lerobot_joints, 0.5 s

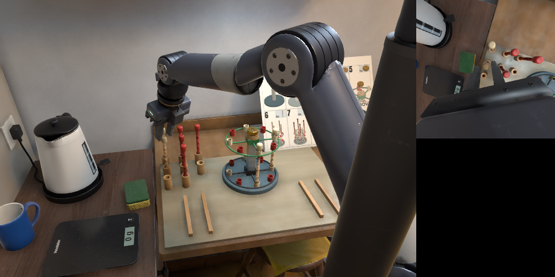R joints -50 47 54 1 59 -1, 473 499 165, 22 27 -94, 78 -63 0, 27. Torso joints 472. Base. Camera -265 261 623, 84 13 -53, 14 -99 -2
{"j1.pos": -50.2, "j2.pos": 46.6, "j3.pos": 54.3, "j4.pos": 0.6, "j5.pos": 58.7, "j6.pos": -0.8, "grip.pos": 24, "t1.pos": 472.0, "forward.pos": 0.0, "left.pos": 0.0, "turn_left.pos": 0.0}

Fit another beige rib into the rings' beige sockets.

{"j1.pos": -50.1, "j2.pos": 47.4, "j3.pos": 55.7, "j4.pos": 0.6, "j5.pos": 56.5, "j6.pos": -0.9, "grip.pos": 24, "t1.pos": 472.0, "forward.pos": 0.0, "left.pos": 0.0, "turn_left.pos": 0.0}
